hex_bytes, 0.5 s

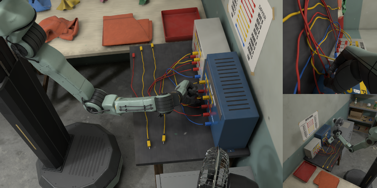R 176 1169 830, 76 64 5, -6 0 100, 0, tips 20 43 148, 21 70 150, 8 54 76, -13 51 67. Base. Camera 1222, -6 80 60, 100 7 0

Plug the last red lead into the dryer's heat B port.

7EA80B843800800800FFF7F47A78207E885881A800800800800800800800800800
